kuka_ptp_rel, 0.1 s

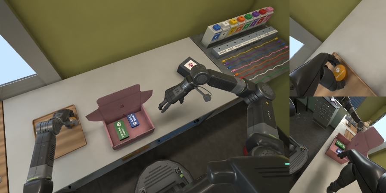R joints 79 53 -66 112 104 -72 -31, 410 -138 156, -1 -1 -100, 6 100 -1, 96, tips 15 -12 123, 24 104 125, 6 106 125, -10 40 66, -21 39 60. L joints 78 53 -82 68 84 -44 -2, 627 377 25, 0 0 -100, -96 27 0, 50, tips 15 -13 125, 24 -78 126, 6 -77 125, -10 -40 66, -22 -39 59. Torso joints 251. Base. Camera 180 170 859, 42 -26 -87, -46 -89 4

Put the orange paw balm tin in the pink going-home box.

L: PTP_REL {A1 0.11, A2 0.11, A3 0.02, A4 0.18, A5 -0.04, A6 -0.14, A7 0.10}
L: GRIP(32.9)
L: SET_thumb({thumb_x 0.5, thumb_y -2.8, thumb_z -0.5})
L: SET_index({index_x -0.1, index_y 1.8, index_z -0.1})
L: SET_middle({middle_x 0.0, middle_y 1.2, middle_z -0.5})
L: SET_little({little_x 0.0, little_y 0.0, little_z -1.0})
